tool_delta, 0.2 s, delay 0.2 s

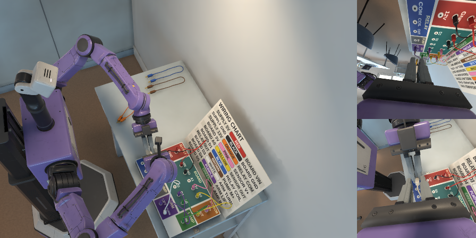R -27 1219 603, -22 71 67, 95 -1 32, 22. L -39 1261 639, 22 71 -67, 95 0 32, 10. Base. Camera 1454, 5 84 53, 100 -6 0

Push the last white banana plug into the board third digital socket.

R485500526501501501500 L500500500500500500490 B500500500
